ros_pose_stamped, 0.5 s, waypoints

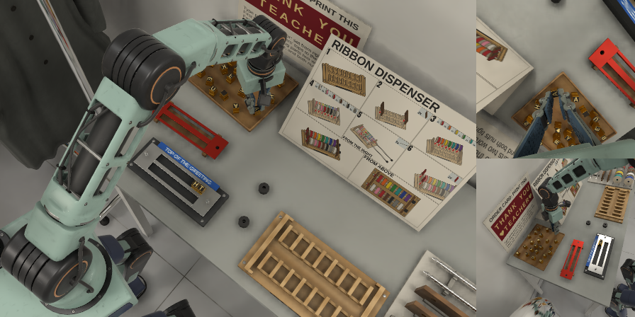R 591 141 56, 1 1 -100, -96 28 0, 14. Camera 171 -299 1129, 25 30 -92, 81 -59 3
pose: {position: {x: 0.5915, y: 0.1414, z: 0.0555}, orientation: {x: -0.602, y: 0.798, z: 0.000, w: 0.005}}
gripper: {position: 0.0141}

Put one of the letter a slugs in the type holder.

pose: {position: {x: 0.4984, y: 0.1192, z: 0.0948}, orientation: {x: -0.681, y: 0.732, z: -0.002, w: 0.004}}
gripper: {position: 0.0085}
